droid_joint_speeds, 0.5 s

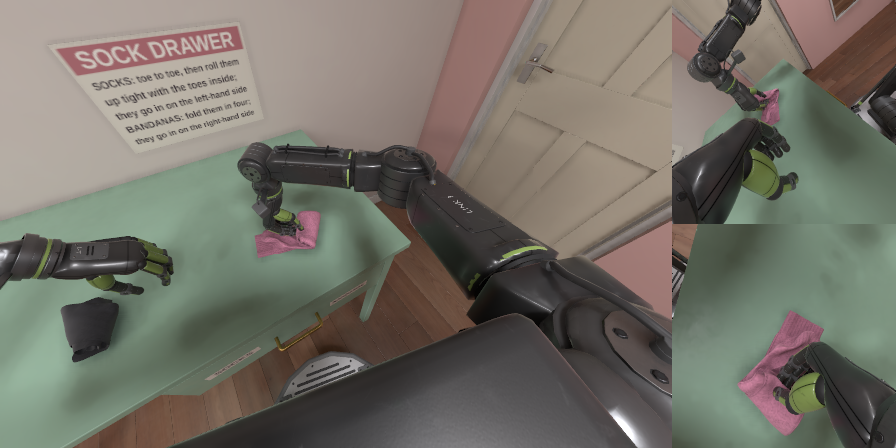R joints 78 7 -88 69 78 -91 -18, 483 -34 219, -11 -65 -75, 12 74 -66, 4, tips 16 38 124, 21 58 125, 4 57 125, -12 56 122, -27 57 109. L joints 29 68 -22 114 102 -79 -46, 378 274 296, 1 0 -100, -19 98 -1, 31, tips 15 -24 124, 21 -70 125, 4 -70 125, -12 -70 122, -28 -73 109. Torso joints 399. Base. Head -18 52. Camera 94 -21 723, 58 -19 -79, -31 -95 0

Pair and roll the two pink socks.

[-0.16, 0.37, 0.25, 0.39, 0.03, 0.41, -0.06, 0.79, -0.002, -0.011, 0.001, 0.000, 0.011, 0.000, 0.000, 0.011, 0.000, -0.001, 0.012, 0.000, 0.000, 0.015, 0.000, 0.00, 0.00, 0.00, 0.00, 0.00, 0.00, 0.00, 0.67, 0.000, 0.000, 0.000, 0.000, 0.000, 0.000, 0.000, 0.000, 0.000, 0.000, 0.000, 0.000, 0.000, 0.000, 0.000, 0.000, 0.000, 0.000, 0.000, 0.00, 0.00]
